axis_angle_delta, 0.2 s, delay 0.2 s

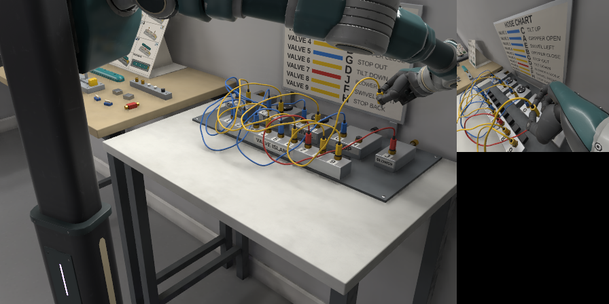R 429 -500 188, -8 72 -69, 99 11 -1, 1, tips 17 36 106, 18 59 107, 7 46 62, -10 44 55, -22 43 50. Base. Camera -656 -643 600, 79 39 -46, 43 -90 -2

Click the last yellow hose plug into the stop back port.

position: 6.6 0.2 -0.8; rotation: 0.97 0.17 0.15 5.3; gripper: 0.0; thumb: 0.2 1.3 -0.6; index: 0.3 -1.3 -0.7; middle: 0.0 0.0 0.0; ring: 0.0 -0.1 0.0; little: 0.1 -0.1 0.1
base: 0.0 0.0 0.0
